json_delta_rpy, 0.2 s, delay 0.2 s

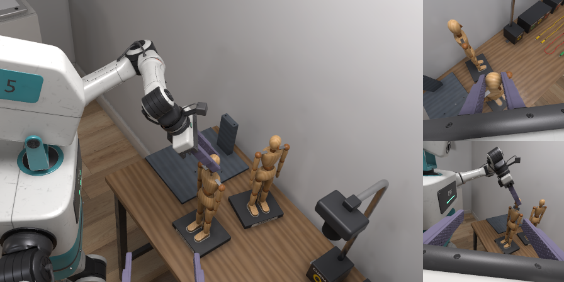R 335 -264 444, 6 98 -21, 100 -6 -3, 128. L 497 69 361, 61 -5 -79, -8 -100 0, 33. Base. Camera 270 -758 1346, 17 67 -73, 99 -13 11

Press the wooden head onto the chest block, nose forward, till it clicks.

{"left": {"position": {"x": 0.0, "y": -0.2, "z": -2.4}, "grip": 0.18}}
